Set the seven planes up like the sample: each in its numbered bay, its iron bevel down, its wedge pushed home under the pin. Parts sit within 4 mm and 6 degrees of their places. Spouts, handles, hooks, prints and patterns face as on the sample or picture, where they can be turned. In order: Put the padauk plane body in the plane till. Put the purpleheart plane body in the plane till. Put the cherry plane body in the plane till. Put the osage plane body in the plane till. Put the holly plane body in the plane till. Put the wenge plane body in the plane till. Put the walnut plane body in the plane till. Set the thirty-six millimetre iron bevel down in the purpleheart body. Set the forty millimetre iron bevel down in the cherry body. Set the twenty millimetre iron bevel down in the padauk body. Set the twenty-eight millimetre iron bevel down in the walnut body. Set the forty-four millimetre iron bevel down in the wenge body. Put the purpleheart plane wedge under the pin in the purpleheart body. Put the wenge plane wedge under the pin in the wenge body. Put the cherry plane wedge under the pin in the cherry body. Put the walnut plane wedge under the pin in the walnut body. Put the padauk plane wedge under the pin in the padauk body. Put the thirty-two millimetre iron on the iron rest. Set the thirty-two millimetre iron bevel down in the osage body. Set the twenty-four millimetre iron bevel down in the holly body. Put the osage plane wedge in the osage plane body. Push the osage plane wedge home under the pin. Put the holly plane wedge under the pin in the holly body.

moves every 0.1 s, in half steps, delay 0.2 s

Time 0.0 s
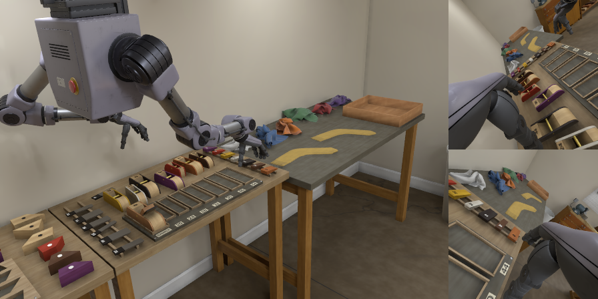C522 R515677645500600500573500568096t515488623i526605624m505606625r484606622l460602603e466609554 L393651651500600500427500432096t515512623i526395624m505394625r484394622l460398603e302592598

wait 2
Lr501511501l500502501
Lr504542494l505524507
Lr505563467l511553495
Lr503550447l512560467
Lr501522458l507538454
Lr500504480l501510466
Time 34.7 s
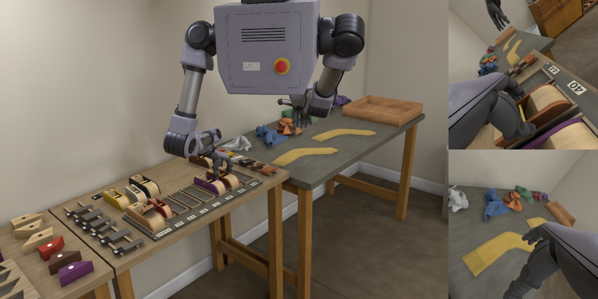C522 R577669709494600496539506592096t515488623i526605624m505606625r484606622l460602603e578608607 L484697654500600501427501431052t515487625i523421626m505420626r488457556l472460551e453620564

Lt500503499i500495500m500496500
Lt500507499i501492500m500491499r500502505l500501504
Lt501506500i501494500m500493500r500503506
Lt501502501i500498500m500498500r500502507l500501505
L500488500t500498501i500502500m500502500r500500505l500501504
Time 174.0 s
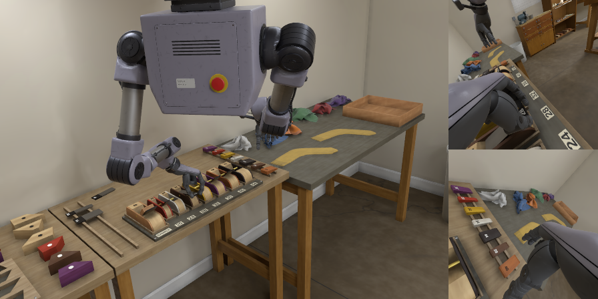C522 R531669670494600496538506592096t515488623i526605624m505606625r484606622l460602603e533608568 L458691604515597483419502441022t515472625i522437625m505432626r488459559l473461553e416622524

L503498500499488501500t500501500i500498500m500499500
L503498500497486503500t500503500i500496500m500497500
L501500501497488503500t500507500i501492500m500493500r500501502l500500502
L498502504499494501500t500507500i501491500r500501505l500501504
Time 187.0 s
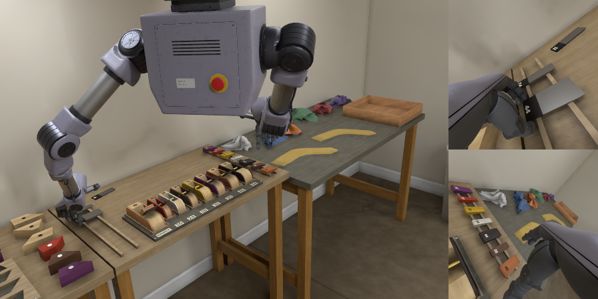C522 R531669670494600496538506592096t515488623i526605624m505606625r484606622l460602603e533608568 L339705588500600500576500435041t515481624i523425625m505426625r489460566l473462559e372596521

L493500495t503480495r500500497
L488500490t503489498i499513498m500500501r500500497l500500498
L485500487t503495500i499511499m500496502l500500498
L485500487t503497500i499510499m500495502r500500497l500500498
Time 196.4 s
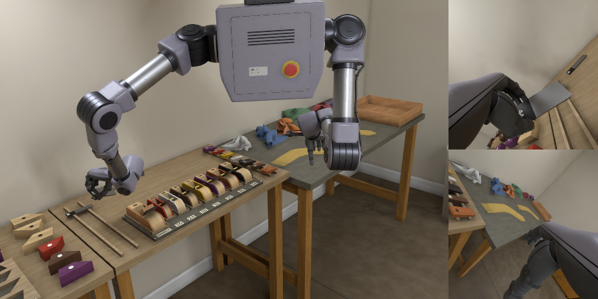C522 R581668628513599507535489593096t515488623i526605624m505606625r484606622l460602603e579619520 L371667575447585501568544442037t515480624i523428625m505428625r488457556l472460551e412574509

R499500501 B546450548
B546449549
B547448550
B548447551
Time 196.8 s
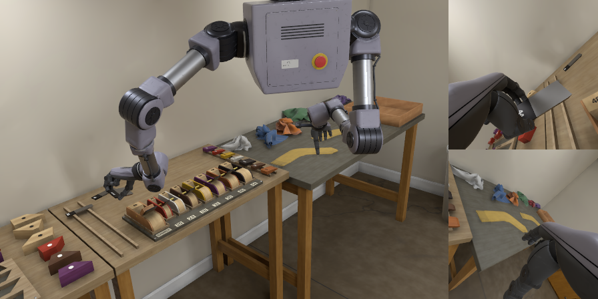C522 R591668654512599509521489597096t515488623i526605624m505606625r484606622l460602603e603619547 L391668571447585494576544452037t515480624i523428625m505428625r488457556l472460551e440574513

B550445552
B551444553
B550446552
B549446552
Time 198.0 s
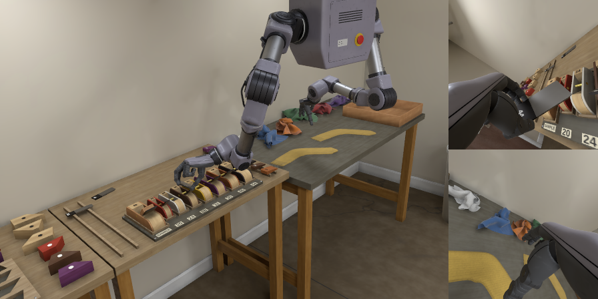C522 R595668744507599513475489596096t515488623i526605624m505606625r484606622l460602603e655619655 L454668580456585470589544492037t515480624i523428625m505428625r488457556l472460551e524574550

B540455542
B539457541
B537459539
B534462536
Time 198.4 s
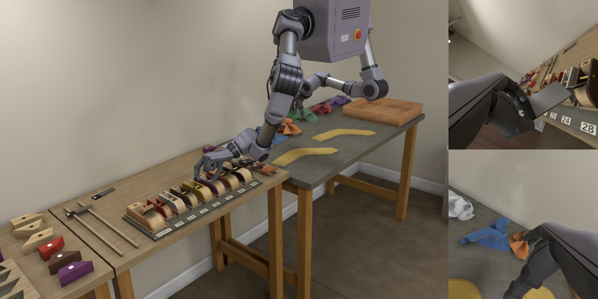C522 R587668771505599514462489592096t515488623i526605624m505606625r484606622l460602603e659619690 L471667588460585464590544505037t515480624i523428625m505428625r488457556l472460551e545574568

B531464533
B528467531
B527469529
B524472526
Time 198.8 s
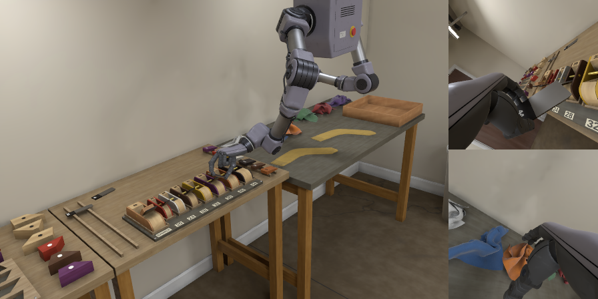C522 R578668793503599514450489586096t515488623i526605624m505606625r484606622l460602603e659619725 L486667597465584460588544516037t515480624i523428625m505428625r488457556l472460551e563574589

B521475523
B518479520
B516482517
B513486513
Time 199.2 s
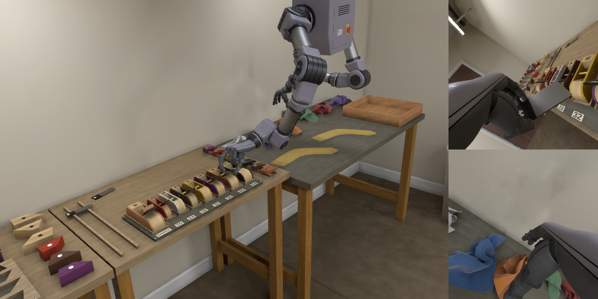C522 R572668805502599515445489582096t515488623i526605624m505606625r484606622l460602603e658619740 L493668603468585457587544522037t515480624i523428625m505428625r488457556l472460551e570574598

B509489510
B506492507
B503496504
hold
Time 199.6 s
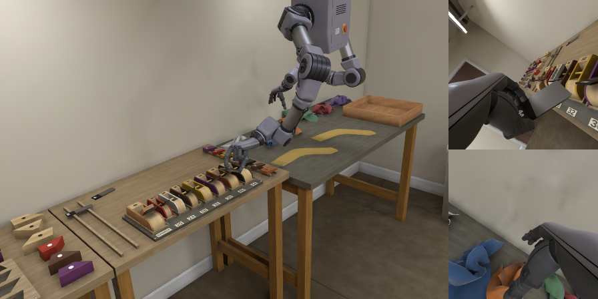C522 R567668812501599515441489580096t515488623i526605624m505606625r484606622l460602603e656619751 L497667607470584456586544526037t515480624i523428625m505428625r488457556l472460551e574574605

hold
hold
hold
L505490520496496496500
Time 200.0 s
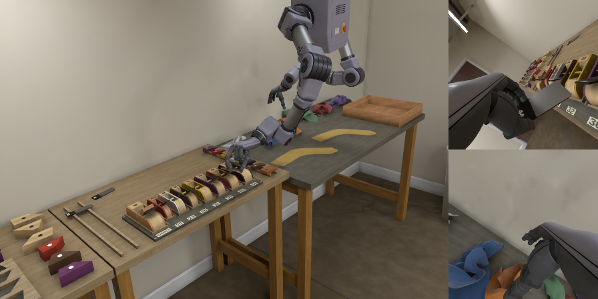C522 R566668813501599515440489580096t515488623i526605624m505606625r484606622l460602603e656619753 L498667607470584456586544526037t515480624i523428625m505428625r488457556l472460551e575574606

L512484543492490491500
L518490567491484487500
L522498580488482484500
L523504590487480482500
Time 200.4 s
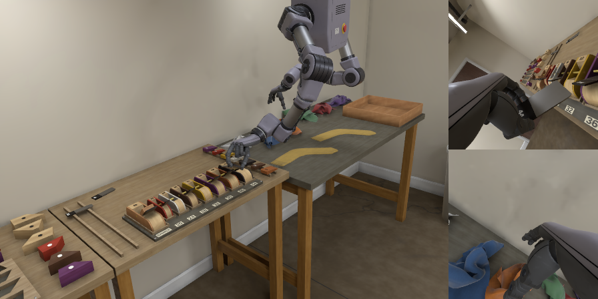C522 R566668813501599515440489580096t515488623i526605624m505606625r484606622l460602603e656619753 L500666612475584452586542528037t515480624i523428625m505428625r488457556l472460551e577576607

L523510590487480482500
L523516593488480481500
L522520589490482480500
L516526583491482481500
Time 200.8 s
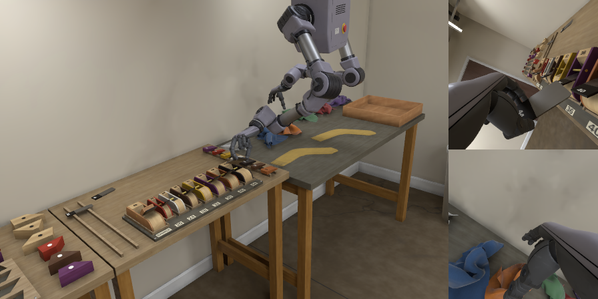C522 R566668813501599515440489580096t515488623i526605624m505606625r484606622l460602603e656619753 L506666630493581442586534537037t515480624i523428625m505428625r488457556l472460551e590598625

L514530577492482483500
L509530560495486486500
L504526534496492490500
L501514513497496494500
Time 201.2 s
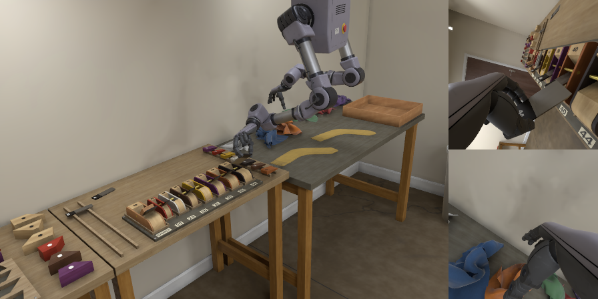C522 R566668813501599515440489580096t515488623i526605624m505606625r484606622l460602603e656619753 L511672649513576436584525548037t515480624i523428625m505428625r488457556l472460551e593616653

hold
L499500499
hold
hold
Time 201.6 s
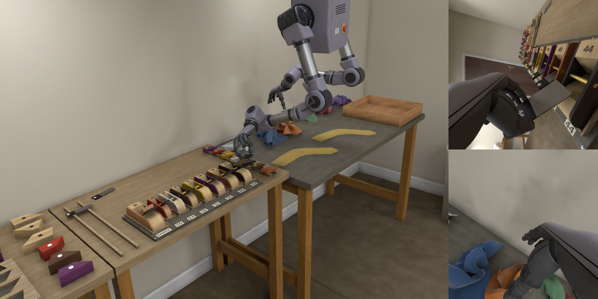C522 R566668813501599515440489580096t515488623i526605624m505606625r484606622l460602603e656619753 L511675653520574435584522550037t515480624i523428625m505428625r488457556l472460551e591620660

hold
L501500499
L500500497
hold
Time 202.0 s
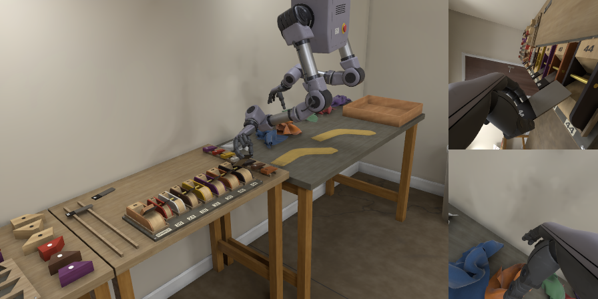C522 R566668813501599515440489580096t515488623i526605624m505606625r484606622l460602603e656619753 L511675653520574435584522550037t515480624i523428625m505428625r488457556l472460551e591620660

hold
hold
L500504503499500496500
L497508506498502491500
L493512507
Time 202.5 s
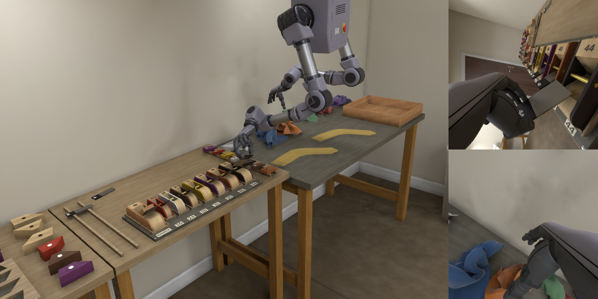C522 R566668813501599515440489580096t515488623i526605624m505606625r484606622l460602603e656619753 L511675653520574435584522550037t515480624i523428625m505428625r488457556l472460551e591620660

L493514507
L500510508
L502504509501498499500
L498508504507488490500
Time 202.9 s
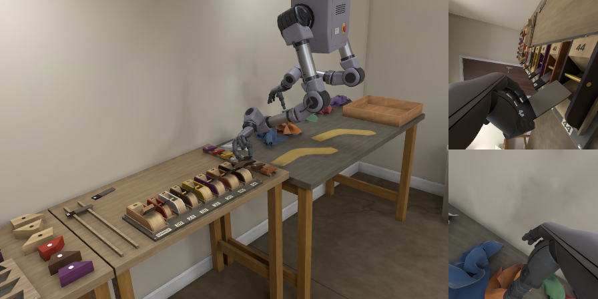C522 R566668813501599515440489580096t515488623i526605624m505606625r484606622l460602603e656619753 L510678654522572434585519549037t515480624i523428625m505428625r488457556l472460551e589621663

L490516501515478484500
L481522503518474481500
L480528508516476482500
L478532515512484489500
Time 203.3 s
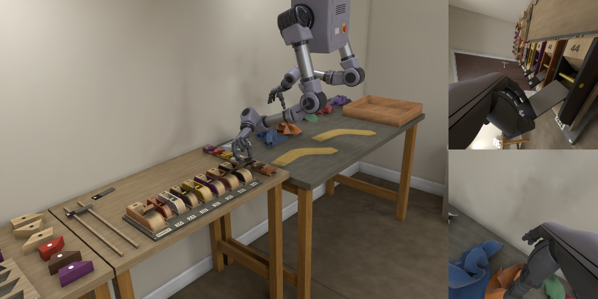C522 R566668813501599515440489580096t515488623i526605624m505606625r484606622l460602603e656619753 L510681655532574441581511558037t516480624i523428625m505428625r488457556l472460551e584622663

L478530520
L484524518
L488516511
hold
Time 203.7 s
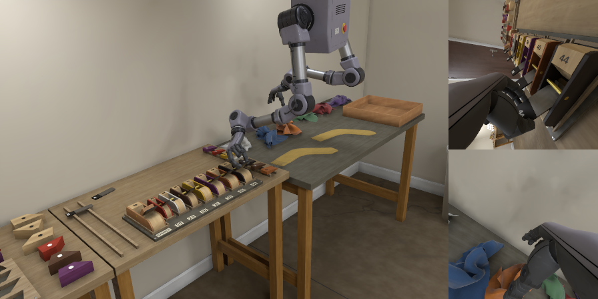C522 R566668813501599515440489580096t515488623i526605624m505606625r484606622l460602603e656619753 L507688659545575452574498567037t516480624i523428625m505428625r488457556l472460551e574625667

hold
L500500500
hold
Lt504457483i498522493m500520493
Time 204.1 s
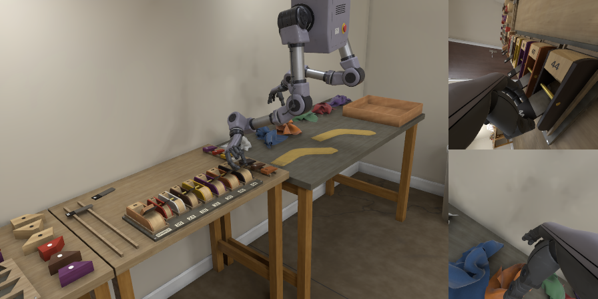C522 R566668813501599515440489580096t515488623i526605624m505606625r484606622l460602603e656619753 L505690660545575452574499567037t516480624i523428625m505428625r488457556l472460551e572625669

Lt501484497i499508499m500507498
Lt500501500i500499500m500501500
Lm500499500
Li500499500
Lt500499500m500499500
Lt501502500i500497500m500498500
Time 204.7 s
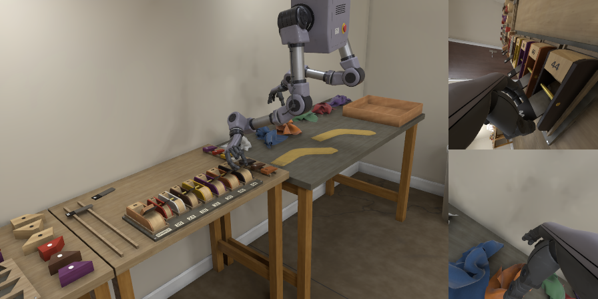C522 R566668813501599515440489580096t515488623i526605624m505606625r484606622l460602603e656619753 L505690660545575452574499567042t516483625i523425626m505426626r488457556l472460551e572625669

Lt500505499i501494499m500494499r500501503l500501502
Lt500508499i501491499m500491499r500502506l501502505
Lt499504500i500495500m500494500r500503507l501502506
L499498501t499500500i500499500m500498500r500502506l500501505
L491488511i500502500m500501500r500501504l500500503
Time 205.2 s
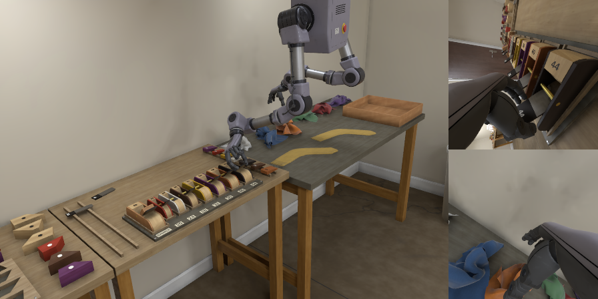C522 R566668813501599515440489580096t515488623i526605624m505606625r484606622l460602603e656619753 L505690660545575452574499567053t516487624i524420625m505420625r488458559l473461553e572625669

L483478523501504501500t500497500r500500503l500500502
L476480539506516503500t500498500
L474488551510526507500t501488499i500505500m500505499r500499500
L473494560511530509500t500499500i500501500m500501500r500500501
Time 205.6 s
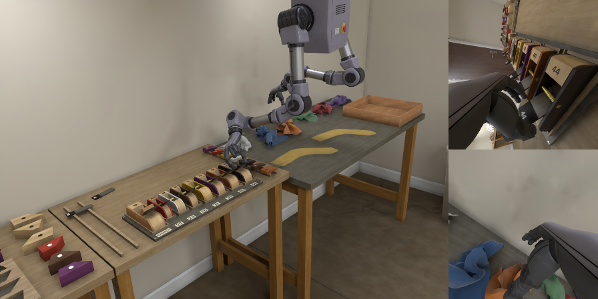C522 R566668813501599515440489580096t515488623i526605624m505606625r484606622l460602603e656619753 L503687662544576452575499566054t515487624i524419625m505418625r489460565l473462559e571626670

L473498563512532508500t500497500i500502500m500502500
L472498564514532509500t499504501
L473500563515532508500
L475502561514534506500t500502500
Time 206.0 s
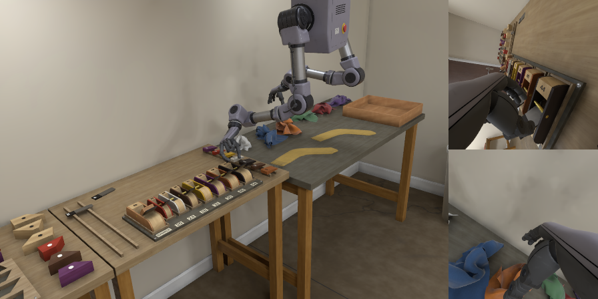C522 R566668813501599515440489580096t515488623i526605624m505606625r484606622l460602603e656619753 L497686675529581450588498548047t515482624i523421625m505421625r489460566l473462559e575626676

L473500560514534506500
L473500563515532505500
L473502563517532504500
L473504563518534502500
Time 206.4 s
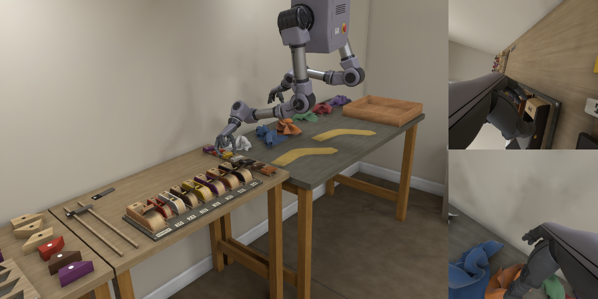C522 R566668813501599515440489580096t515488623i526605624m505606625r484606622l460602603e656619753 L490686689513587453597499524048t515484624i523422625m505421625r489460567l473462559e579626681

L473502560517532501500
L472502561516532499500
L472504561516532499500
L470504560516532499500
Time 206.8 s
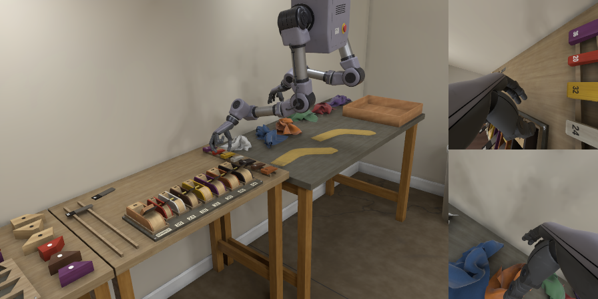C522 R566668813501599515440489580096t515488623i526605624m505606625r484606622l460602603e656619753 L483686705500593464600499497048t515484624i523422625m505421625r489460567l473462559e578626685

L472504558517532498500
L470504560516534496500
L469504561516534496500
L470504562514532495500
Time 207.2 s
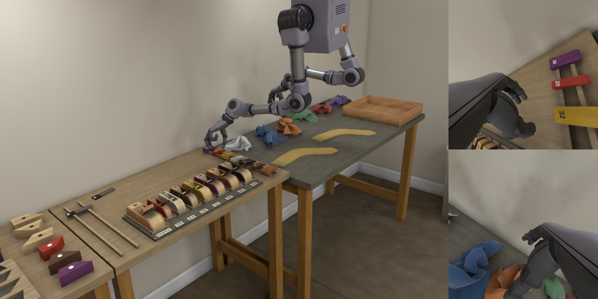C522 R566668813501599515440489580096t515488623i526605624m505606625r484606622l460602603e656619753 L477687717494596474597499475048t515484624i523422625m505421625r489460567l473462559e574627687

L472504561514532492500
L469504561514532492500
L469506558514532492500
L470506560514532492500
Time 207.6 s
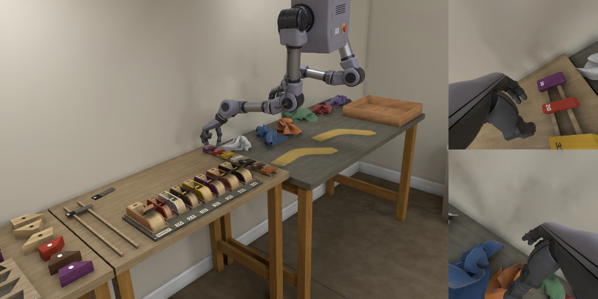C522 R566668813501599515440489580096t515488623i526605624m505606625r484606622l460602603e656619753 L471689731493599486587499451048t515484624i523422625m505421625r489460567l473462559e566627691

L472506555512530492500
L477506543509524492500
L485504528506516495500
L494502514503508497500
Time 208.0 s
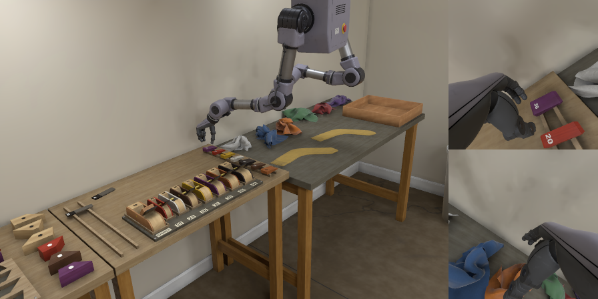C522 R566668813501599515440489580096t515488623i526605624m505606625r484606622l460602603e656619753 L464690745497600497573500432048t515484624i523422625m505421625r489460567l473462559e554625696

hold
hold
hold
L501522499
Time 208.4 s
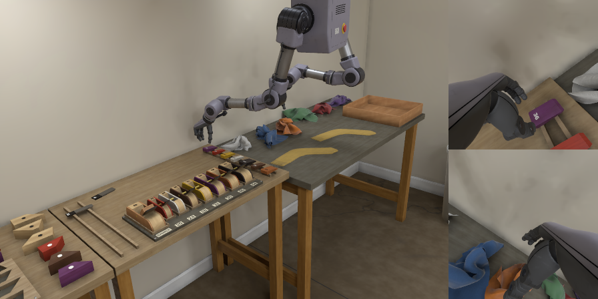C522 R566668813501599515440489580096t515488623i526605624m505606625r484606622l460602603e656619753 L462691749500600500568500426048t515484624i523422625m505421625r489460567l473462559e549624697

L503542497501498499500
L504544499
L500536500
L500532500
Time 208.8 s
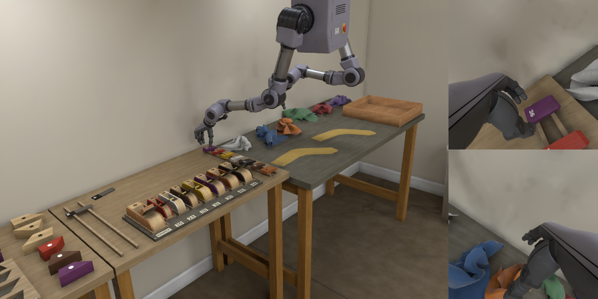C522 R566668813501599515440489580096t515488623i526605624m505606625r484606622l460602603e656619753 L463697748501600500568500427048t515484624i523422625m505421625r489460567l473462559e547624698

L500526500
L500516500
hold
hold
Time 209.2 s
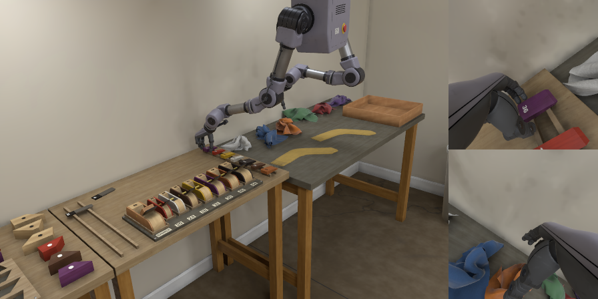C522 R566668813501599515440489580096t515488623i526605624m505606625r484606622l460602603e656619753 L463703749501600500568500427048t515484624i523422625m505421625r489460567l473462559e546623699

Lt500498500i500502500m500501500
Lt500495500i500505500m500504500
hold
Lt500496500i500505500m500504500
Lt500496500i500504500m500504500
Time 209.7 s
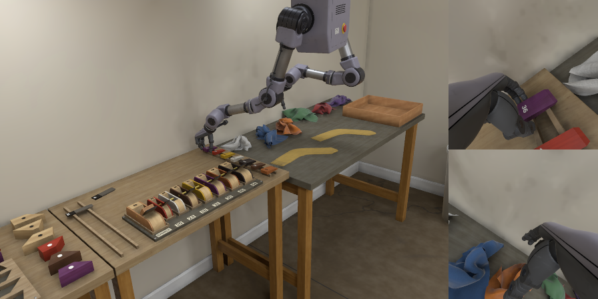C522 R566668813501599515440489580096t515488623i526605624m505606625r484606622l460602603e656619753 L463703749501600500568500427042t515482624i523425625m505424625r489460567l473462559e545623700

Li500504500m500504500
Lt500496500i500504500m500504500
Lt500501500i500499500m500504501
Li500499500m500501501
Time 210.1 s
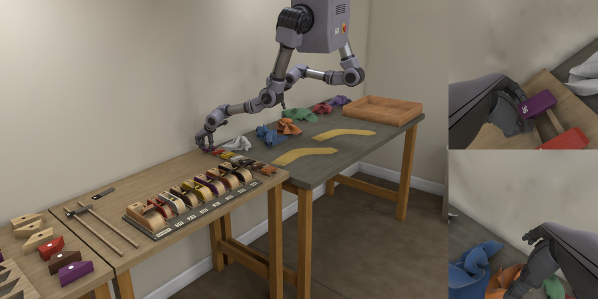C522 R566668813501599515440489580096t515488623i526605624m505606625r484606622l460602603e656619753 L463703749501600500568500427034t515478624i523430625m505429625r489460567l473462559e545623700

Lt502480495i499510498m500508497r500500498l500500499
Lt504459484i498521494m500517492r500500497l500500497
Lt506448473i498527490m500524488r500500497
Li498527490r500500497
Lt508450473i498528489m500525488r500500497l500500498
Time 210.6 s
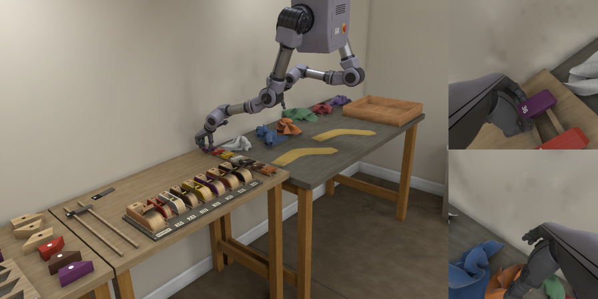C522 R566668813501599515440489580096t515488623i526605624m505606625r484606622l460602603e656619753 L463703749501600500568500427030t515476624i522431625m505431625r489460565l473462558e545623700

Lm500526488r500500497l500500498
Lr500500497l500500498
Lr500499497l500499498
L501498499
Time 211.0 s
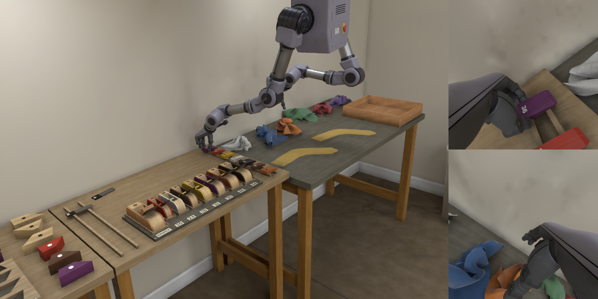C522 R566668813501599515440489580096t515488623i526605624m505606625r484606622l460602603e656619753 L463703749501600500568500427029t513475624i522431625m505430625r489460561l473462555e545623700

L501480499500498503500m500526487r500499498l500499498
L500460492498494504500
L506452468495484507500
L511452438492474512500t510450473r500499499l500499499
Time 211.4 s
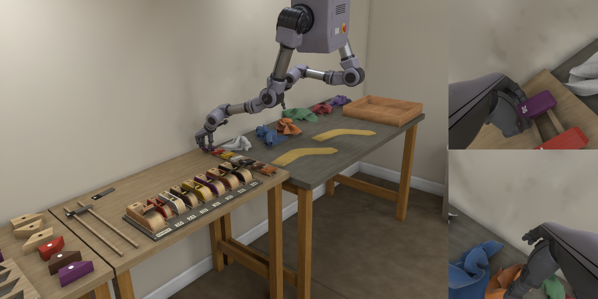C522 R566668813501599515440489580096t515488623i526605624m505606625r484606622l460602603e656619753 L463701748500600500569500428029t513475624i522431625m505430625r488459558l473461553e547624699

L516460420491468514500
L516468414489466515500
L515472410487466515500
L515476407487466515500
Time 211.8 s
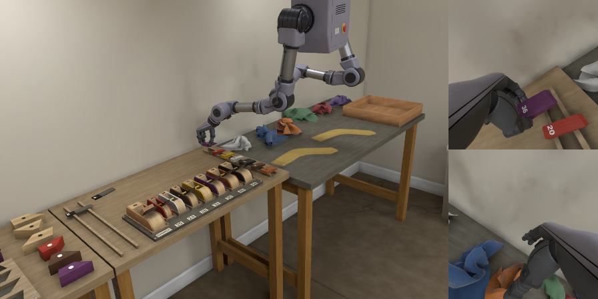C522 R566668813501599515440489580096t515488623i526605624m505606625r484606622l460602603e656619753 L465691737492600495580503440029t514475624i522431625m505431625r488458557l472460551e558626691

L513478407485466514500
L514480409484466512500
L514482411483466511500
L514484406483464511500
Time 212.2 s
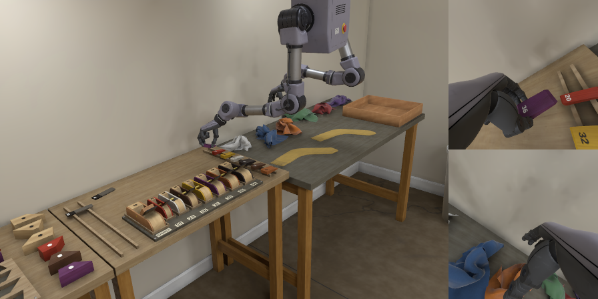C522 R566668813501599514440489580096t515488623i526605624m505606625r484606622l460602603e656619753 L467685716485597482592508462029t515475624i522431625m505431625r488458556l472460551e569627680

L513486407484466509500
L512488410481466506500
L511488408480466505500
L513488407480466505500
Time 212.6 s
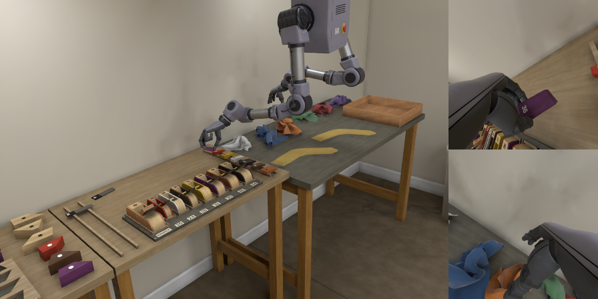C522 R566668813501599514440489580096t515488623i526605624m505606625r484606622l460602603e656619753 L471681693484592465599512489029t515475624i522431625m505431625r488458556l472460551e573625669

L513490407480466505500
L513492407480466502500
L510494407482466501500
L508498406480466499500
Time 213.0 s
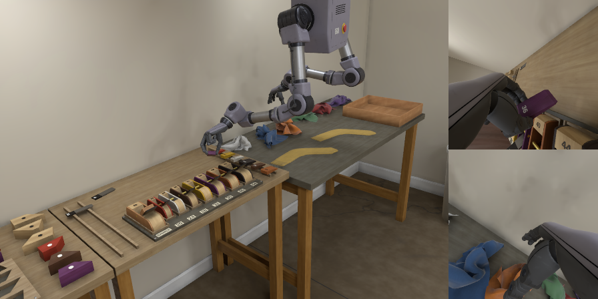C522 R566668813501599515440489580096t515488623i526605624m505606625r484606622l460602603e656619753 L473678675491587451598516510029t515475624i522431625m505431625r488458556l472460551e572624663

L510500404479466498500
L511502406480466496500
L511506408480466496500
L508512411482468495500
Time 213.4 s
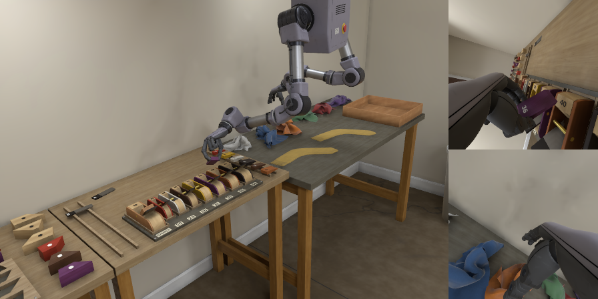C522 R566668813501599515440489580096t515488623i526605624m505606625r484606622l460602603e656619753 L476677654504579439593519532029t515475624i522431625m505431625r488458556l472460551e567622656

L506516432486474494500
L505516455490482495500
L502510479
L502504493497498500500
